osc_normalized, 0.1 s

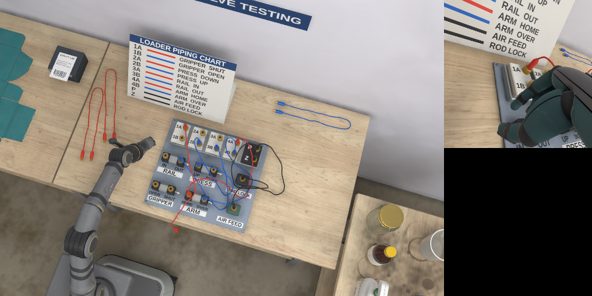R 640 -3 102, 10 14 -99, 78 -62 0, 12, tips 13 22 104, 13 56 105, 5 37 62. Base. Camera 178 -419 1957, 28 7 -96, 30 -95 2

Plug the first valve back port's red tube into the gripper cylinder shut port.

[-0.067, -0.059, 0.055, -0.014, 0.008, -0.121, 0.70, 0.000, 0.000, 0.000, 0.000, 0.000, 0.000, 0.000, 0.000, 0.000, 0.000, 0.000, 0.000]
